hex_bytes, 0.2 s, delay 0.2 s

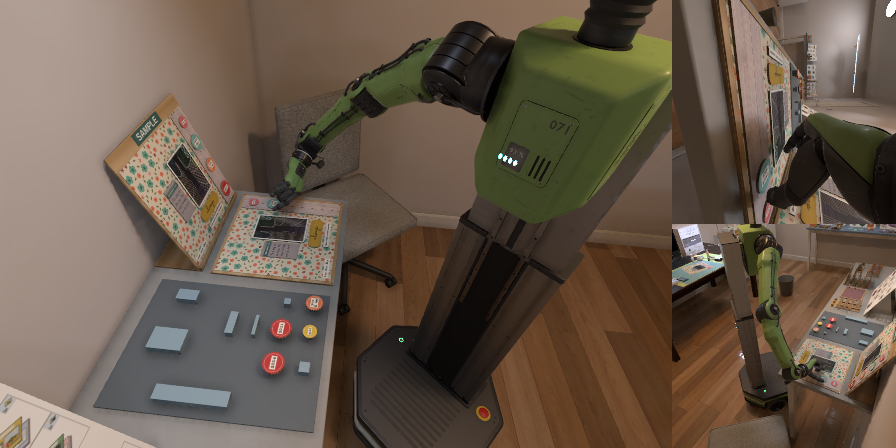R -156 729 850, -74 63 -24, 24 -8 -97, 38, tips 15 10 124, 15 83 125, 6 43 71, -10 41 63. Base. Camera 761, 3 69 72, 100 -4 0

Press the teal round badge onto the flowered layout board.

84C81C8578487CE8879928008008008008008008008008008017FE816800800800
